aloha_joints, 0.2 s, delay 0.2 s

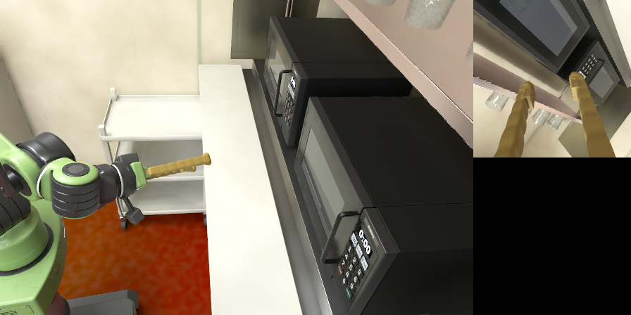R joints 44 -13 112 75 70 46, 571 -183 1368, 88 41 -25, -45 52 -73, 49. Torso joints 296. Camera 492 -761 1898, 21 72 -66, 97 -23 6
[0.772, -0.235, 1.951, 1.311, 1.216, 0.805, 0.51, 0.296]

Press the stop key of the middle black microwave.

[0.687, -0.109, 1.947, 1.062, 1.061, 0.393, 0.00, 0.296]
